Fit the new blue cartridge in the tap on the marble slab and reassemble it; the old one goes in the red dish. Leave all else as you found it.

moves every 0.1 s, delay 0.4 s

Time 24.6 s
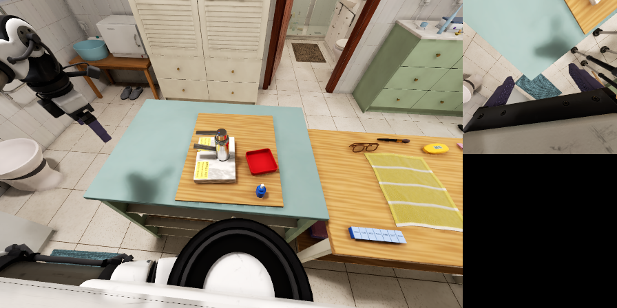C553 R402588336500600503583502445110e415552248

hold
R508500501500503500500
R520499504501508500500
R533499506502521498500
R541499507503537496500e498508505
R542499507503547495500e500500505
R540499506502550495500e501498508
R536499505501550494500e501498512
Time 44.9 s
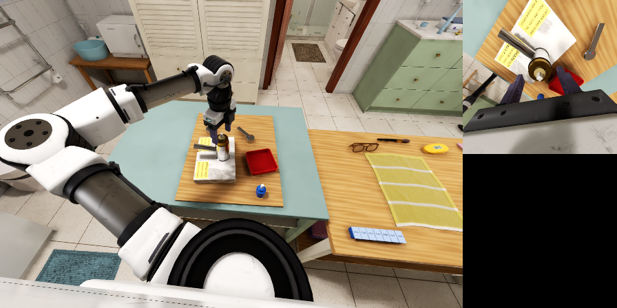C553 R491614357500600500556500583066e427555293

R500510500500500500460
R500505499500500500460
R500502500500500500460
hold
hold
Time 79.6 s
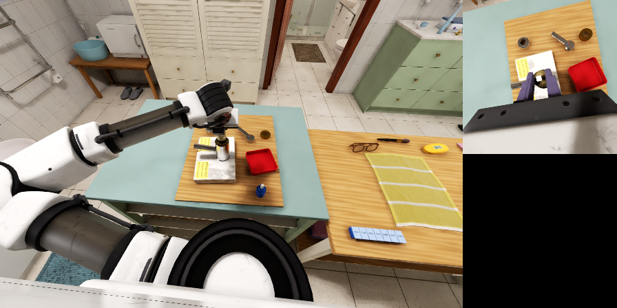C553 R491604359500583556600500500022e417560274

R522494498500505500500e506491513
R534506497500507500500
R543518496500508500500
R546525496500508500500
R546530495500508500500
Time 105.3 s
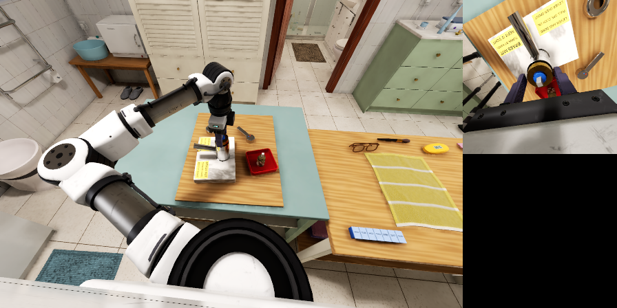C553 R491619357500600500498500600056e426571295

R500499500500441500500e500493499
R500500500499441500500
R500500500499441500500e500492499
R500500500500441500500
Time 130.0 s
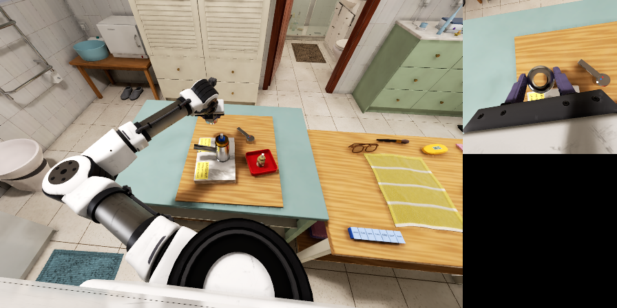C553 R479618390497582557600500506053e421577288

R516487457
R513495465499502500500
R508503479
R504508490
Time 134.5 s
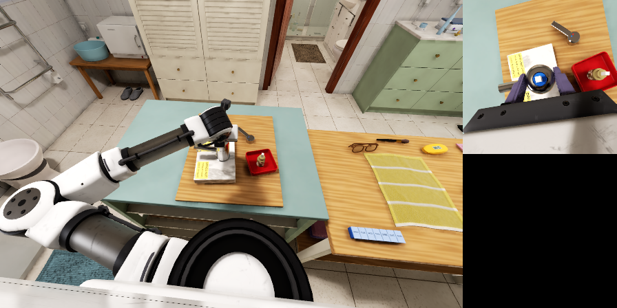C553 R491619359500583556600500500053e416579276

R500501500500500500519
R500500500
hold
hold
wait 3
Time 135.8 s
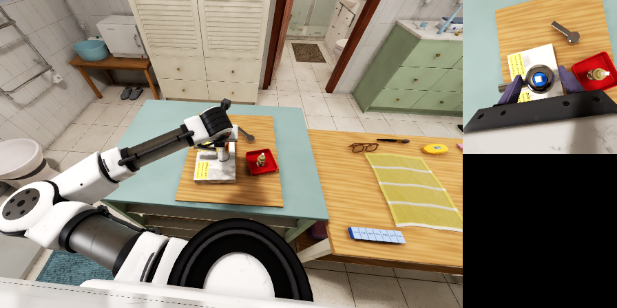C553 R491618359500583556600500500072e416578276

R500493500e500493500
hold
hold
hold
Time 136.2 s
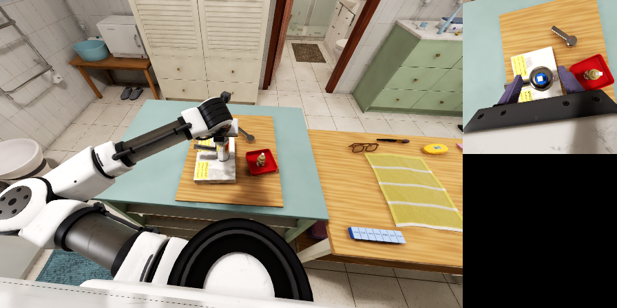C553 R491612359500583556600500500072e416575276

R500500500500500500460
R500500500500500500460
R500500500500500500460
hold
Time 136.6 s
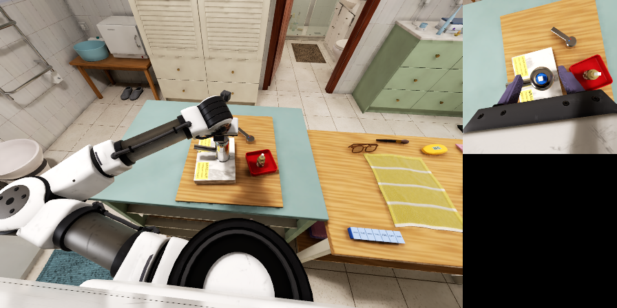C553 R491612359500583556600500500072e416574276

R500500500500500500467
hold
hold
hold
hold
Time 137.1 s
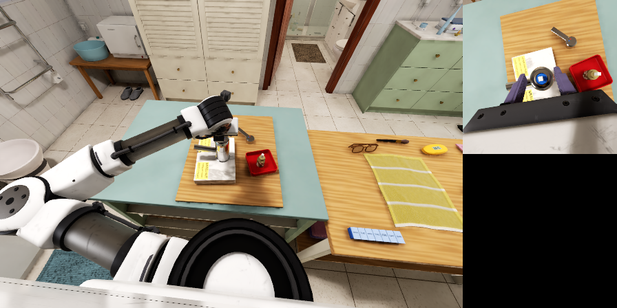C553 R491612359500583556600500500041e416574276

hold
R500504500
R500507500
R500509500
R500509500
R500510500
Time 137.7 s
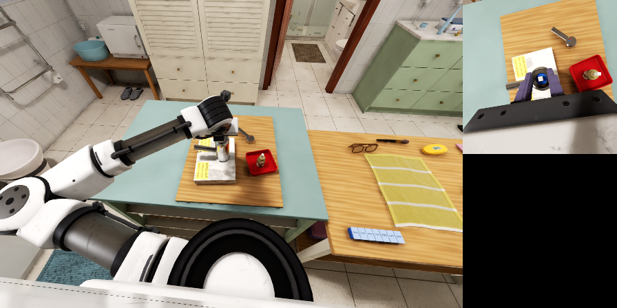C553 R491613359500583556600500500029e416575276

R500513500
R500515500
R500517500
R500519500
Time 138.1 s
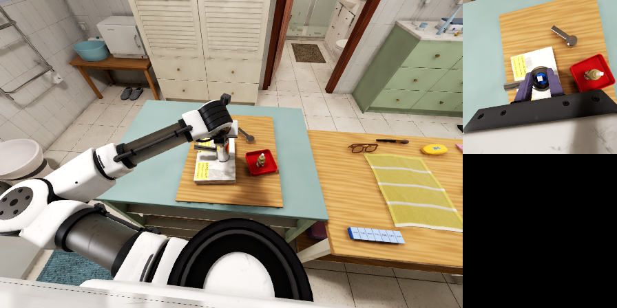C553 R491615359500582557600500500029e416576276

R500520500
hold
hold
R500514500
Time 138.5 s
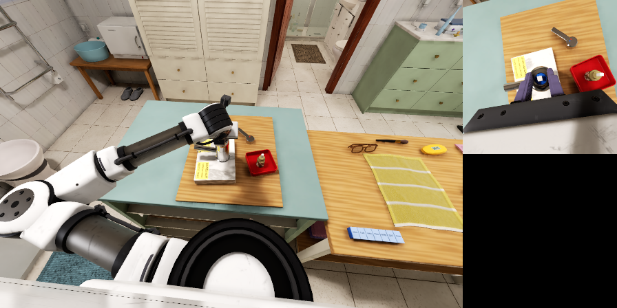C553 R491615359500581559600500500029e416577276

R500508500
R500501500
R500495500
R500493500
R500493500499500500540
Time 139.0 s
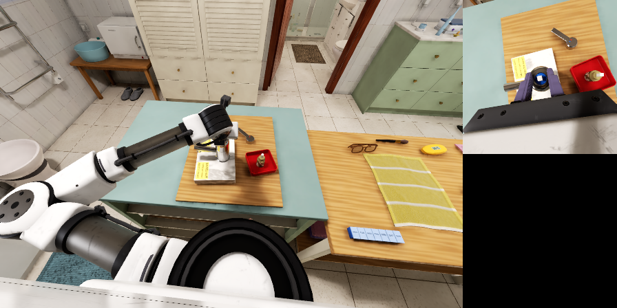C553 R491615359500581558600500500029e416577276

R500496500500500500540
R500499500500500500540
R500500500500500500540
R500500500500500500540
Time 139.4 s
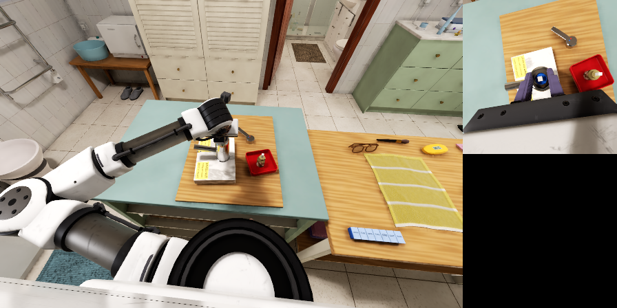C553 R491613359500583556600500500029e416575276

R500500500500500500527
hold
hold
hold
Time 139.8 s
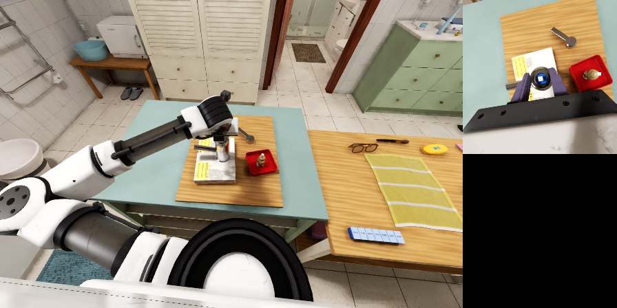C553 R491612359500583556600500500052e416575276

hold
R500506501
R500512501
R500513501
R500511500
R500507500
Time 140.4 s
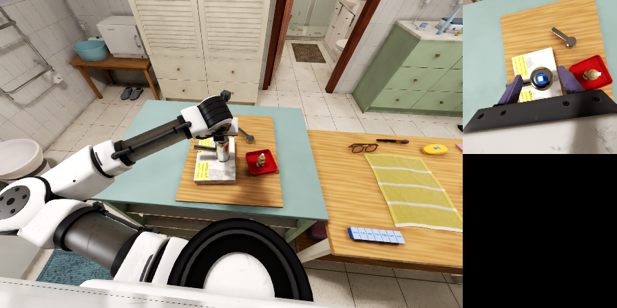C553 R491612359500583556600500500072e416575276

R500506500500500500460
R500504500500500500460
R500502500500500500460
hold
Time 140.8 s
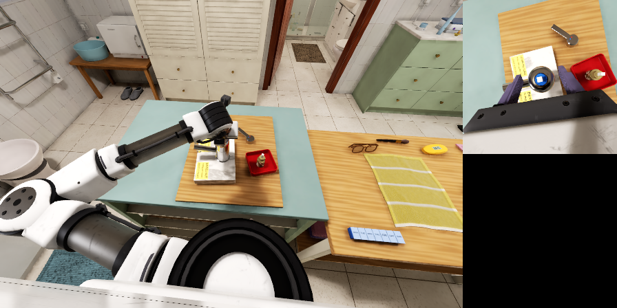C553 R491617359500583556600500500072e416578276

R500500500500500500460
R500500500500500500490
R500500500500500500490
R500500500500500500490
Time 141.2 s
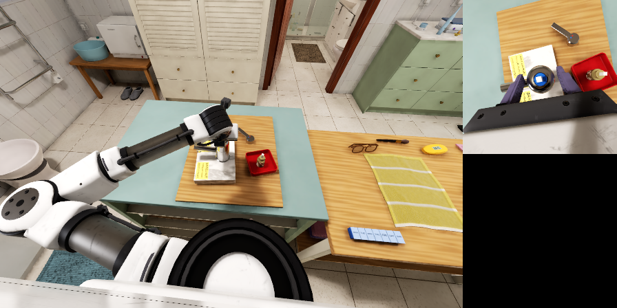C553 R491618359500583556600500500054e416578276

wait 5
R500499500
R500498500
hold
hold
R500499500500500500519
R500500500
hold
hold
hold
hold
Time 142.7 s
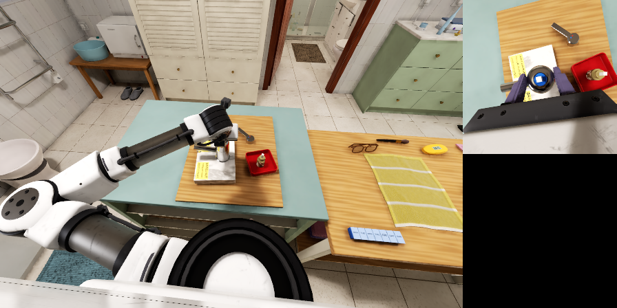C553 R491618359500583556600500500057e416578276

hold
R501491500
R503483502500501500500
R512481510500502500500
R522487519500503500500
R532497528500504500500e519490541
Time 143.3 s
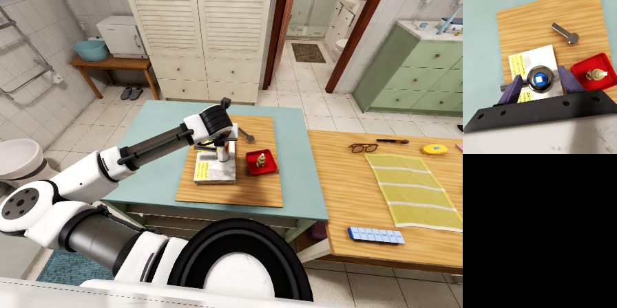C553 R491618359500583556600500500072e416578276

R536507532500503500486e523495545
R537516532e527503546
R536523531
R534531528501499500500
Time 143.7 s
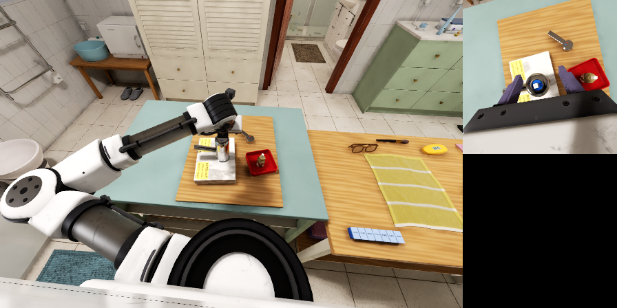C553 R497612364502583556600500497072e421573287

R530535526501498500500
R524540521501498500500
R518543516500498500500
R510539509500498500500
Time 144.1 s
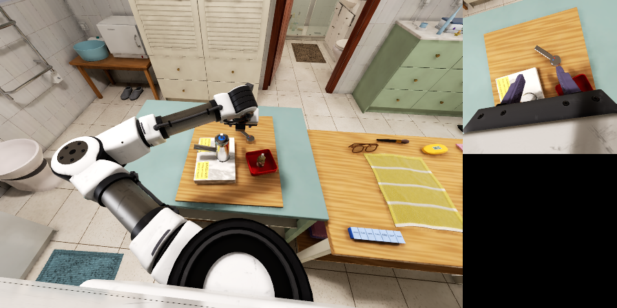C553 R512619377503583555600500495058e432576304

R505531504
R501520501
R500513500
R500508500
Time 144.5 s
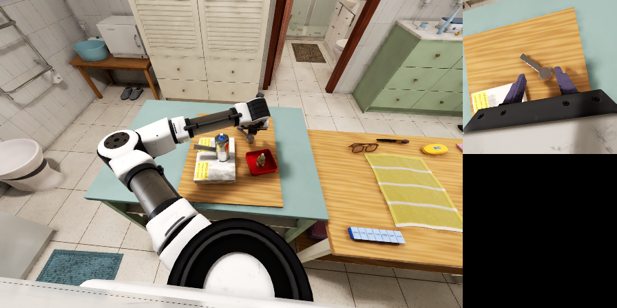C553 R521635385501583556600500498058e440584313

R500505500
hold
hold
hold
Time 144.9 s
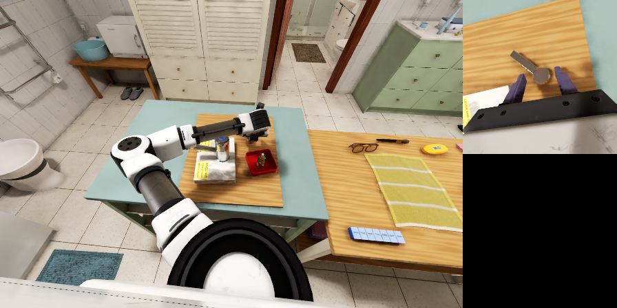C553 R522643386500583556600500498058e441588313

R500507500500499499500
R500513500
R499515500
R499511500
R500508500
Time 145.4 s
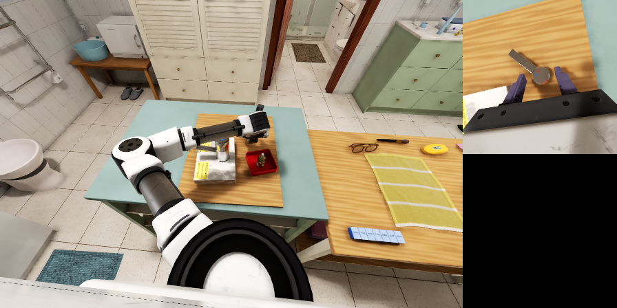C553 R522644386501583556600500498058e441589313

R500506500500500500460
R500504500500500500460
R500502500500500500460
hold
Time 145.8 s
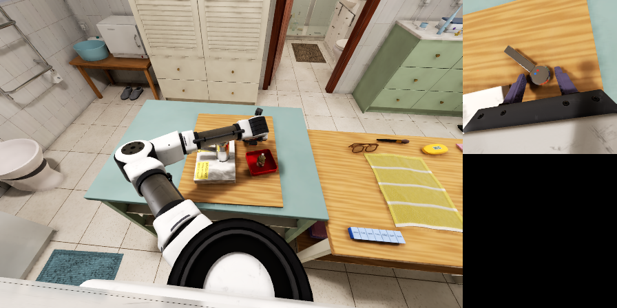C553 R522649386501583556600500499058e441592312

R500500500500500500460
R500500500500500500460
hold
hold
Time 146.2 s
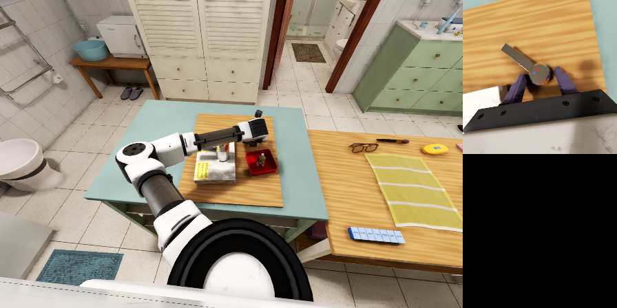C553 R522651386501583556600500499045e441592312

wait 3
R500488500
R499474499500498500500
R495459497500493501500
R491452493500488501500
R487452489500484500500
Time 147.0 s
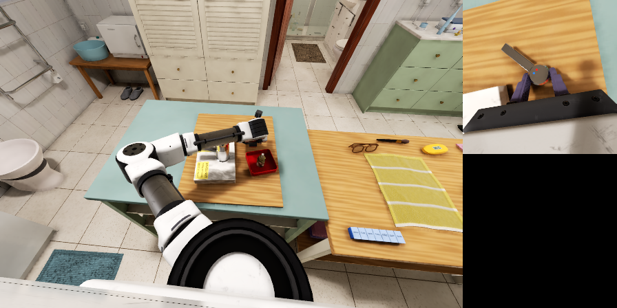C553 R522651386501583556600500499039e441592312

R484456486500481500500e498477501
R481462484500480500500e498479500
R480466482500480501500e498480500
R478471481500480501500e497479497
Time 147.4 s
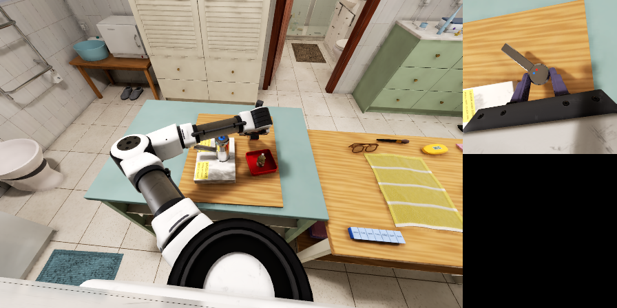C553 R519634384494583556599500511039e441583313

R478473480500480501500e495467495
R476475478500480500500e494456490
R475477476500481500500e496448486
R473480473500481500500e493454481
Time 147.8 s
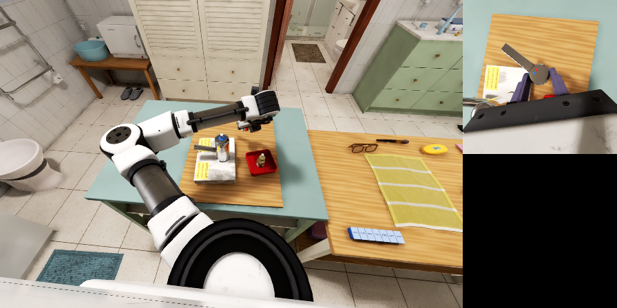C553 R512619377479583552593500537039e440575313

R472482472500481500500e493460479
R473488473500483500500e492468478
R476495477499487501500e492480481
R485503485499493501500e494493489
